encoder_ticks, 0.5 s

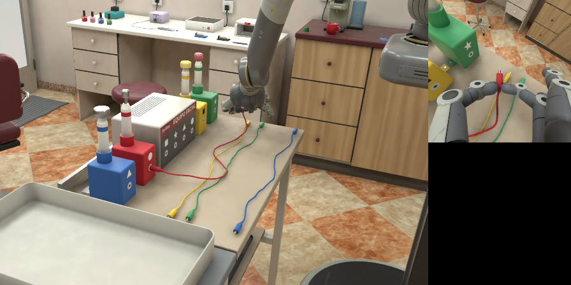R joints -40 66 -26 110 115 -27 68, 591 -46 79, 33 -63 -70, -82 -56 12, 6, tips 0 -16 158, 30 96 176, 0 13 160, -30 98 175. Torso joints 915. Camera 77 1376 651, 36 -83 -42, -91 -42 5
1597,2794,1756,3299,3357,1741,2824,6,0,-16,158,30,96,176,0,13,160,-30,98,175,915

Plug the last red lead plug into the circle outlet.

1449,2811,1675,3407,2925,1813,3190,0,0,-7,152,30,95,177,0,-3,150,-30,96,176,914
